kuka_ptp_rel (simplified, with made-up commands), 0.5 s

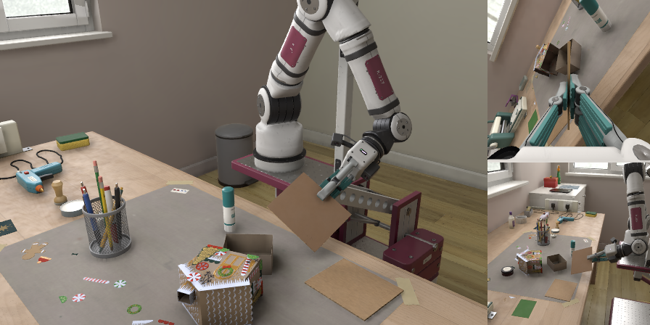R joints -67 33 26 128 -83 80 35, 538 375 105, 90 -8 -43, -40 -53 -75, 2. Torso joints 352. Camera 1240 943 546, -59 -71 -37, -76 65 -4

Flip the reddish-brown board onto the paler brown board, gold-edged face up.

PTP_REL {A1 4.84, A2 -2.30, A3 1.47, A4 -10.20, A5 2.47, A6 -5.09, A7 -57.43}
GRIP(0.2)
